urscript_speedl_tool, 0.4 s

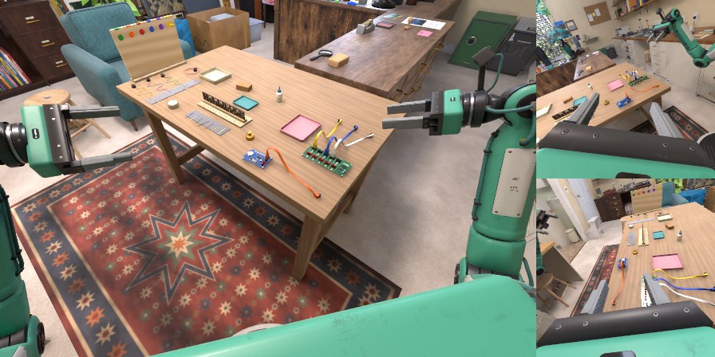R 279 290 443, -81 39 43, 49 6 87, 62. L -281 262 342, 83 23 50, 38 43 -82, 89. Camera 542, 0 75 66, 100 0 0

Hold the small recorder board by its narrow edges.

speedl(in_tool([0.001, -0.071, 0.158, -0.55, -0.14, 0.32]), a=5) # right
rq_move(161) # right
speedl(in_tool([-0.080, -0.055, 0.160, -0.38, -0.13, 0.00]), a=5) # left
rq_move(49) # left
